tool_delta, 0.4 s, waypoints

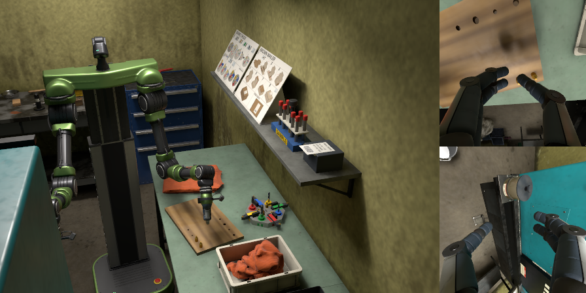R -636 1135 1208, 17 74 -65, 20 -67 -71, 70, tips 0 -44 146, 12 43 147, -12 43 147. L -78 1257 1671, 1 100 0, 7 0 -100, 14, tips 0 16 146, 12 -15 146, -12 -15 147. Base. Camera 1386, -1 46 89, 100 1 0

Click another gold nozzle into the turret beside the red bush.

R501500500500500500501t500498500i500501500m500501500 L440527549499499515499t500500500i500500500m500501499 B500500500
